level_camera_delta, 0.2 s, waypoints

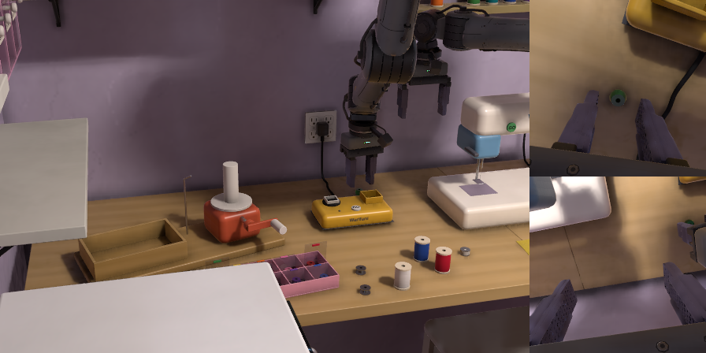R 380 543 1681, 0 100 0, -98 0 -22, 94. L 231 707 1641, 0 100 0, -94 0 -33, 42. Base. Camera 748, 0 39 92, 100 1 0

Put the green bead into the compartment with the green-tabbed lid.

R500500500 L499503500500500500500
